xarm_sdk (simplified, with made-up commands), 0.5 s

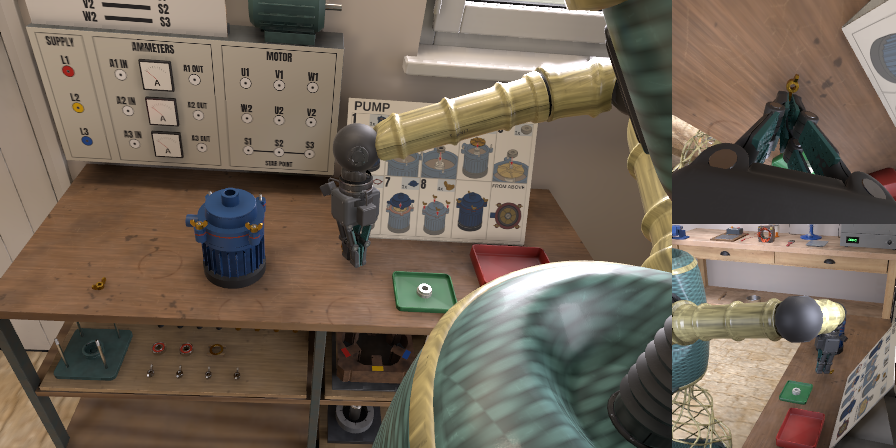R 635 -109 38, -14 -2 -99, 14 -99 0, 2. Base. Camera -17 257 693, 71 -35 -62, -38 -92 7
arm.set_servo_cartesian([635.2, -109.2, 38.1, -180.0, 8.2, 7.8])
arm.set_gripper_position(15)
base.move(0.0, 0.0, 0.0)

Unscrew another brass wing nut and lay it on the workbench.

arm.set_servo_cartesian([635.4, -109.5, 23.9, -179.9, 8.0, 7.8])
arm.set_gripper_position(0)
base.move(0.1, 0.0, 0.0)
